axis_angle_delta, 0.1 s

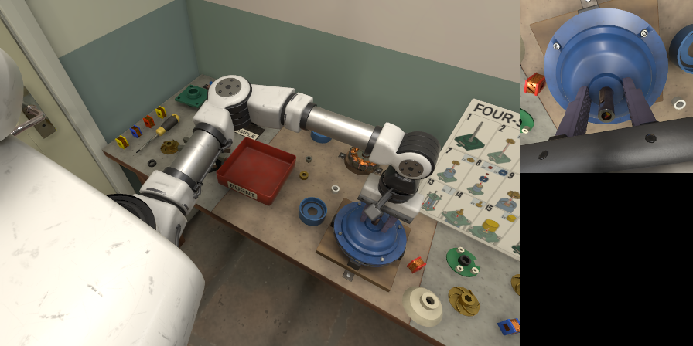R 627 -310 904, -1 1 -100, 2 100 1, 40. Base. Camera 199 -266 1499, 54 34 -77, 53 -85 -1

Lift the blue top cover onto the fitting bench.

position: 0.0 0.0 1.3; rotation: -0.36 -0.93 0.11 0.5; gripper: 3.0
base: 0.0 0.0 0.0
